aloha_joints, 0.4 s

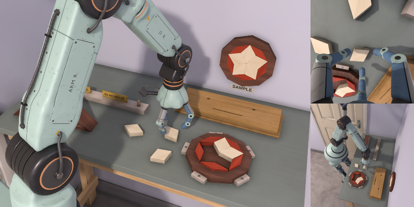R joints 4 12 117 2 41 -9, 395 -30 923, 0 1 -100, 100 6 0, 63, tips 0 -39 147, 34 20 147, -34 19 147. Torso joints 235. Base. Camera -283 -524 1621, 62 51 -59, 64 -77 1
[0.077, 0.216, 2.047, 0.029, 0.711, -0.161, 0.44, 0.000, -0.039, 0.147, 0.034, 0.020, 0.147, -0.034, 0.019, 0.147, 0.235, 0.000, 0.000, 0.000]

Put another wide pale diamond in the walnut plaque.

[0.079, 0.234, 2.060, 0.031, 0.679, -0.166, 0.44, 0.000, -0.039, 0.147, 0.034, 0.020, 0.147, -0.034, 0.020, 0.147, 0.235, 0.000, 0.000, 0.000]
